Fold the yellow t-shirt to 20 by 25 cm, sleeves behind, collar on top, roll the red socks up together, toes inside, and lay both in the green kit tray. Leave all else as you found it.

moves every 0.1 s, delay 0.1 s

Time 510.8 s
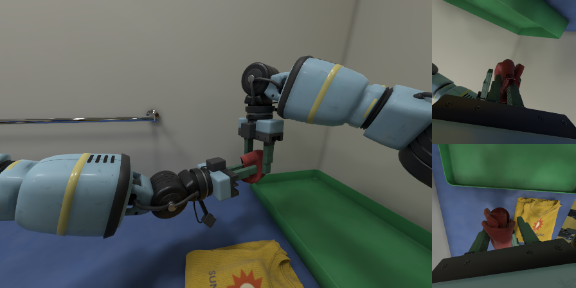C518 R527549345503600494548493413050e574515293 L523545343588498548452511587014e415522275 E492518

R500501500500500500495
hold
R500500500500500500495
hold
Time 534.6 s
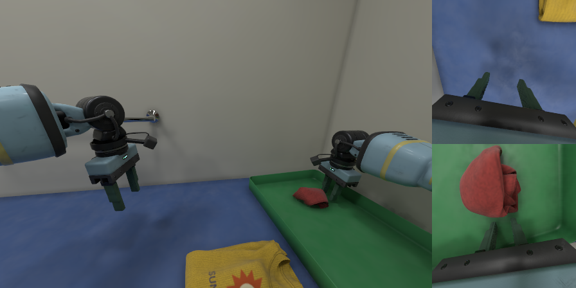C518 R603592373499599510485490598030e606541290 L443564334508600504498504400060e400518266 E492518

hold
hold
R498500500
R496500499
R495500499
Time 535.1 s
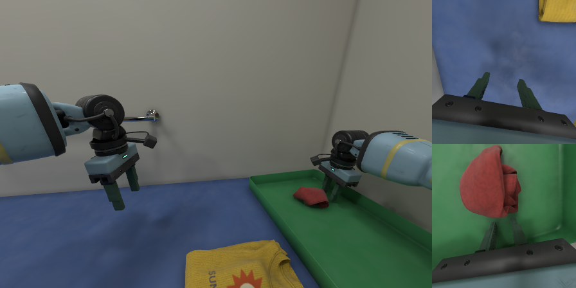C518 R603592373499599510485490598030e606540290 L443563334508600504498504400060e400518266 E492518

R495500499
R493500499
R493500499
R492500499
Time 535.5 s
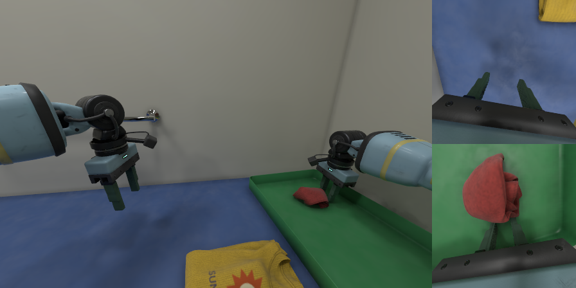C518 R600592372499599510485490598030e607540290 L443563334508600504498504400060e400518266 E492518

R492500498
R491500498
R491500499500499501500
R490500499
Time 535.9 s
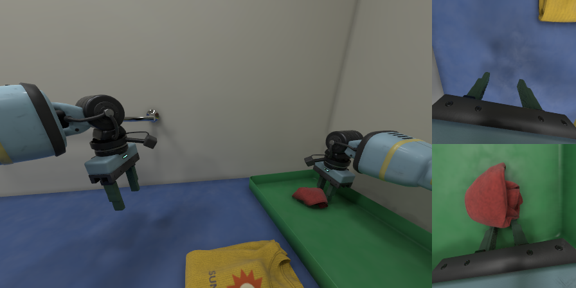C518 R597592371499599510485490598030e607540289 L443563334508600504498504400060e400518266 E492518

R490500498
R489500498
R489500498
R489500498
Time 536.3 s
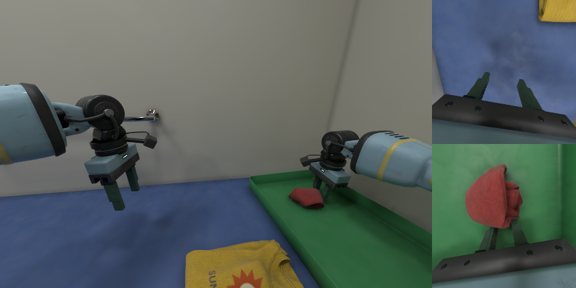C518 R592591371498599510484490598030e607540289 L443563334508600504498504400060e400518266 E492518

R489500498
R488500498
R488500498
R489500498
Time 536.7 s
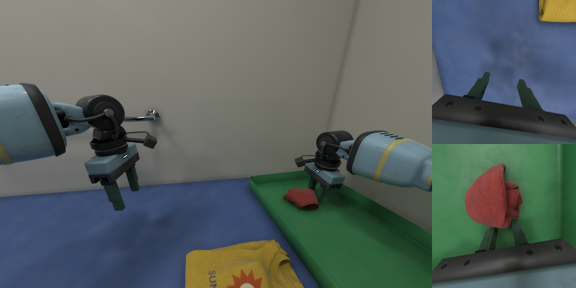C518 R587592370498599510484490598030e607539289 L443563334508600504498504400060e400518266 E492518

R489500499
R489500499
R488500498
R488500498
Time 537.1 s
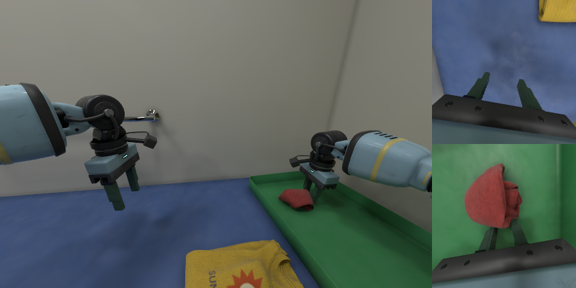C518 R583591369498599510484489598030e606539290 L443563334508600504498504400060e400518266 E492518

R489500498
R489500498
R490500499
R490500499500499500500
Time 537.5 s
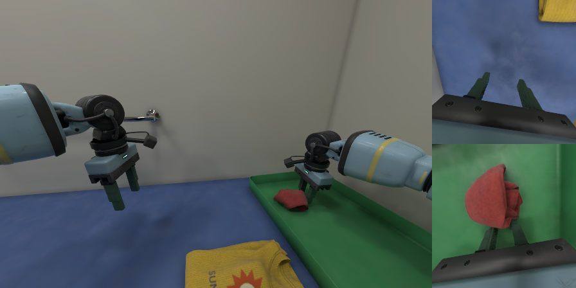C518 R578591368498599510484489598030e605539290 L443563334508600504498504400060e400518266 E492518

R491501498
R491500498
R492500499
R492500499
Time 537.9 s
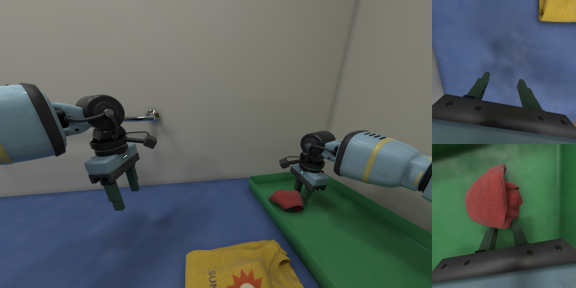C518 R574592368498599510483489598030e604539291 L443563334508600504498504400060e400518266 E492518

R492500499
R493500499
R494500499
R495500499
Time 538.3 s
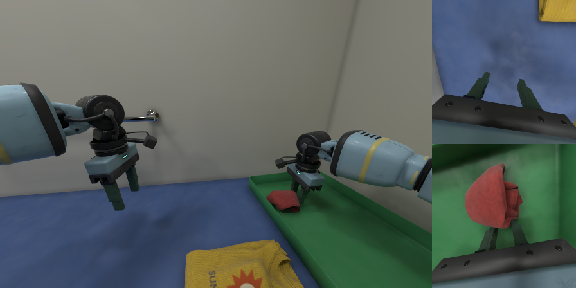C518 R570591367498599510483489598030e603539291 L443563334508600504498504400060e400518266 E492518

R495500499e499496499
hold
hold
hold
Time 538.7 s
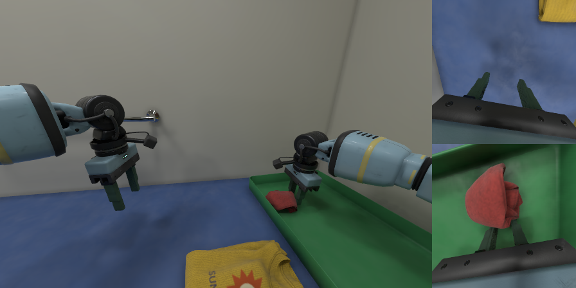C518 R568592367498599511483489598030e603538292 L443564334508600504498504400060e400518266 E492518

hold
R499500500
R497500500
R495500499
R494500499
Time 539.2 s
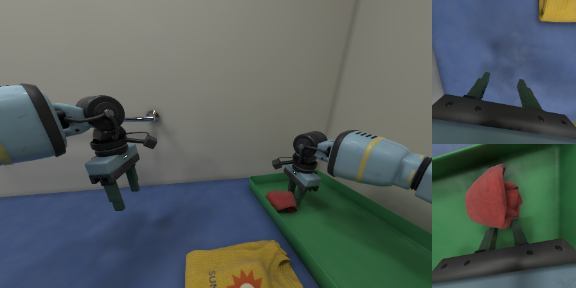C518 R568592367498599510483489598030e602538292 L443564334508600504498504400060e400518266 E492518

R494500499
R493500499
R493500499500499499500
R492500499
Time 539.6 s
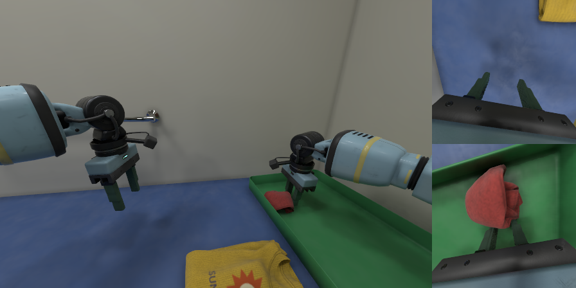C518 R565592367498599510483489598030e602538292 L443564334508600504498504400060e400518266 E492518

R492500499
R493500499
R493500499
R493500499
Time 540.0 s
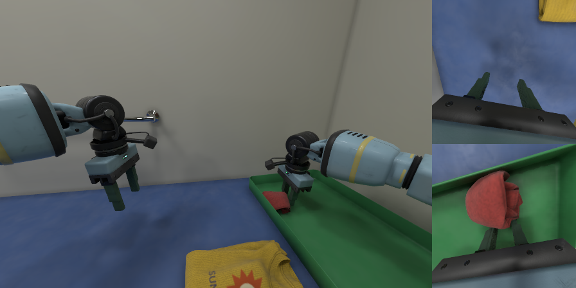C518 R562592366499599510482490598030e600537293 L443564334508600504498504400060e400518266 E492518

R494500499
R494500499
R495500499
R496500500
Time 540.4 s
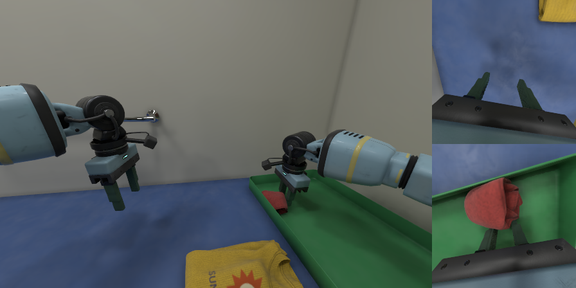C518 R559592366499599510482489598030e599537293 L443564334508600504498504400060e400518266 E492518

R499500500
R501500500
R503500500
R504500501
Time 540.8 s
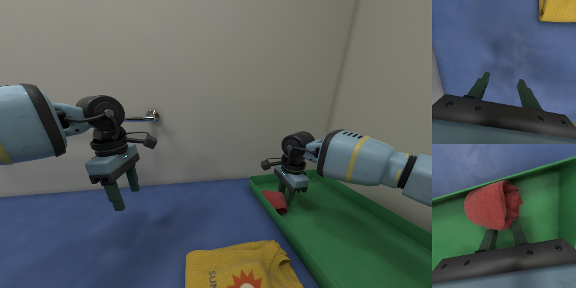C518 R559592366499599510482490598030e599537294 L443564334508600504498504400060e400518266 E492518

R505500501
R505500501
R506500501
R507500501
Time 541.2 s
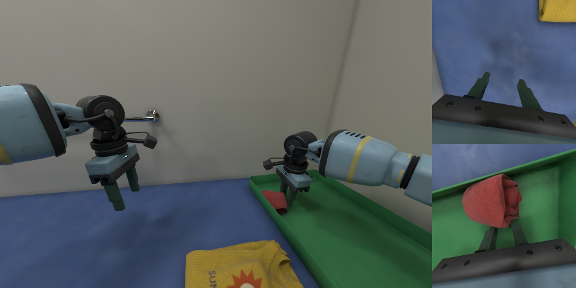C518 R561592366499599510482490598030e599537293 L443564334508600504498504400060e400518266 E492518

R507500501
R507500501
R506500501
R505500501
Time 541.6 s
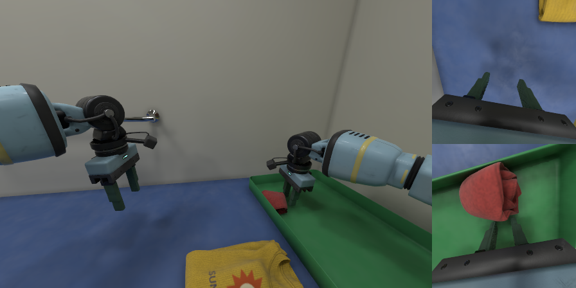C518 R564592366499599510482490598030e601538293 L443564334508600504498504400060e400518266 E492518

R503500500500499500500
hold
hold
hold
R500496500500501500500 L500500500500497500500
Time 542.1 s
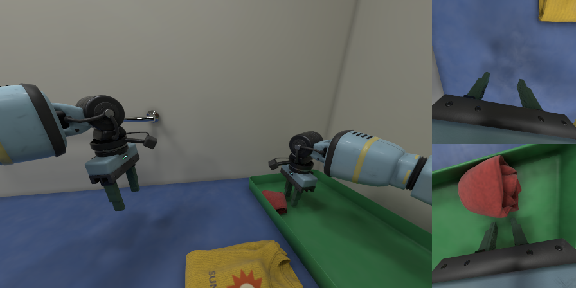C518 R565592366498599510481490598030e601538292 L443564334508600504498504400060e400518266 E492518

R500491499500502500500 L501501500500494500500
R500488499500503500500 L501501501499492500500
R500488498500503500503 L500501501499492500500
R501487498500503500500 L500501501499491501500
